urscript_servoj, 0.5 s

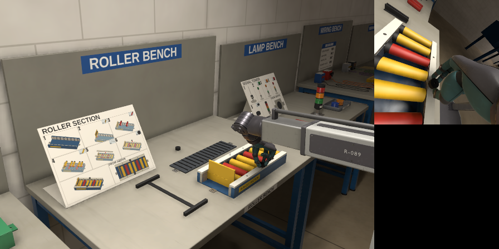R joints 3 84 136 -36 -94 105, 642 -148 71, 0 -1 -100, -30 -95 1, 19, tips 4 29 120, 24 64 123, 5 62 122, -7 29 64, -18 31 56. Torso joints 694. Base. Camera -13 941 704, 66 -66 -35, -70 -71 1
servoj([0.0588, 1.4677, 0.136, -0.6315, -1.6348, 1.8351])
rq_move(203)
set_thumb([0.004, 0.029, 0.120])
set_index([0.024, 0.064, 0.123])
set_middle([0.005, 0.062, 0.122])
set_ring([-0.007, 0.029, 0.064])
set_little([-0.018, 0.031, 0.056])
set_torso([0.694])
set_base([0.000, 0.000, 0.0000])

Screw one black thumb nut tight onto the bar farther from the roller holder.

servoj([0.0587, 1.4680, 0.137, -0.6288, -1.6338, 1.8326])
rq_move(151)
set_thumb([0.015, 0.021, 0.122])
set_index([0.024, 0.074, 0.123])
set_middle([0.006, 0.074, 0.123])
set_ring([-0.008, 0.029, 0.075])
set_little([-0.018, 0.032, 0.069])
set_base([0.000, 0.000, -0.0001])
